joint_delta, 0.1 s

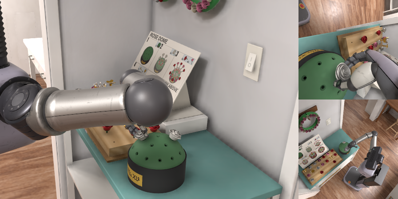R joints 130 64 49 134 -92 -51 -30, 408 -131 995, 37 -32 -87, 7 94 -32, 42, tips 14 10 105, 19 64 106, 5 64 105, -8 36 47. Torso joints 801. Base. Camera -210 -841 1503, 62 68 -39, 75 -67 3

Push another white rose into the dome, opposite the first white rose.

R512499507507512491506521t499490500i501513500m500512500r500499504 B500500500
